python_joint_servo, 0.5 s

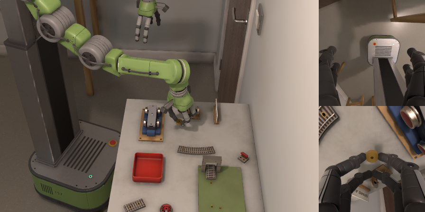R joints 3 28 24 48 151 119 -20, 639 -179 54, 7 19 -98, -93 38 1, 18, tips 19 -16 146, 18 18 146, -18 7 143, -18 -6 143. L joints -6 -61 96 81 111 158 -153, 351 169 160, 0 0 -100, 0 -100 0, 126, tips 18 74 147, 18 -74 147, -18 -74 147, -18 74 147. Torso joints 771. Base. Camera 982 -1266 1148, -28 69 -67, 93 38 1
right.servo_j([0.052, 0.484, 0.426, 0.839, 2.628, 2.078, -0.343])
right.gripper.move(0.018)
right.move_thumb(0.019, -0.016, 0.146)
right.move_index(0.018, 0.018, 0.146)
right.move_middle(-0.018, 0.007, 0.143)
right.move_ring(-0.018, -0.006, 0.143)
left.servo_j([-0.106, -1.060, 1.679, 1.414, 1.941, 2.758, -2.665])
left.gripper.move(0.126)
left.move_thumb(0.018, 0.074, 0.147)
left.move_index(0.018, -0.074, 0.147)
left.move_middle(-0.018, -0.074, 0.147)
left.move_ring(-0.018, 0.074, 0.147)
torso.move(0.771)
base.move(0.000, 0.000, 0.000)

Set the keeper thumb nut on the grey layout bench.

right.servo_j([0.053, 0.482, 0.405, 0.837, 2.649, 2.038, -0.329])
right.gripper.move(0.003)
right.move_thumb(0.019, -0.007, 0.143)
right.move_index(0.018, 0.005, 0.142)
right.move_middle(-0.018, 0.005, 0.142)
right.move_ring(-0.018, -0.004, 0.142)
